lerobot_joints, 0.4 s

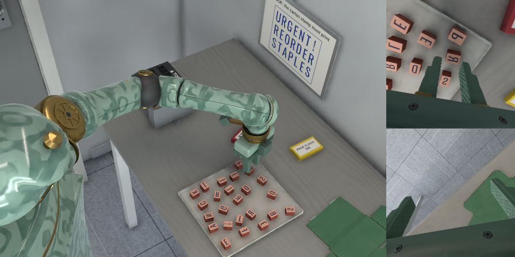R joints 122 48 -101 107 -110 112 -159, 467 -228 262, 0 0 -100, 0 100 0, 110. L joints 53 55 -43 88 104 -116 19, 509 404 50, 1 -1 -100, 66 75 0, 27. Torso joints 291. Base. Camera 365 -373 1066, -1 66 -75, 100 2 0
{"right_j1.pos": 122.0, "right_j2.pos": 48.4, "right_j3.pos": -100.6, "right_j4.pos": 107.4, "right_j5.pos": -110.4, "right_j6.pos": 112.2, "right_j7.pos": -158.9, "right_grip.pos": 100, "left_j1.pos": 53.3, "left_j2.pos": 55.0, "left_j3.pos": -43.0, "left_j4.pos": 87.9, "left_j5.pos": 104.4, "left_j6.pos": -116.2, "left_j7.pos": 18.9, "left_grip.pos": 25, "t1.pos": 290.8, "forward.pos": 0.0, "left.pos": 0.0, "turn_left.pos": 0.0}

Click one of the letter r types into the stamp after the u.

{"right_j1.pos": 122.0, "right_j2.pos": 48.4, "right_j3.pos": -100.6, "right_j4.pos": 107.4, "right_j5.pos": -110.4, "right_j6.pos": 112.2, "right_j7.pos": -158.8, "right_grip.pos": 100, "left_j1.pos": 50.9, "left_j2.pos": 54.4, "left_j3.pos": -42.3, "left_j4.pos": 86.0, "left_j5.pos": 101.1, "left_j6.pos": -112.7, "left_j7.pos": 15.0, "left_grip.pos": 25, "t1.pos": 290.8, "forward.pos": 0.0, "left.pos": 0.0, "turn_left.pos": 0.0}
